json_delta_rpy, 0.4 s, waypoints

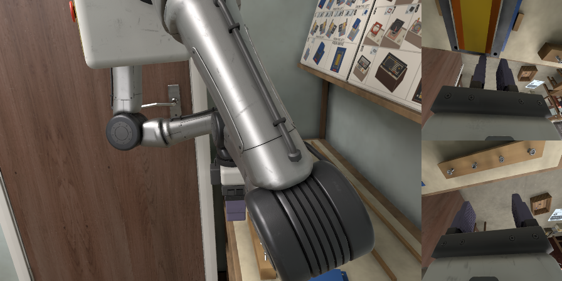R 157 -143 119, 0 0 -100, -33 -94 0, 68. L 259 48 87, -6 2 -100, -31 -95 0, 22. Base. Camera -71 -700 489, 29 89 -34, 94 -33 -5

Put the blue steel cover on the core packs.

{"right": {"position": {"x": 80.0, "y": -125.4, "z": -41.5}, "rotation": {"roll": 0.0, "pitch": 0.1, "yaw": -7.5}}, "left": {"position": {"x": 42.3, "y": 131.0, "z": 26.7}, "rotation": {"roll": -0.6, "pitch": -2.0, "yaw": 0.1}}, "base": {"forward": 0.0, "left": 0.2, "turn_left": 0.0}}
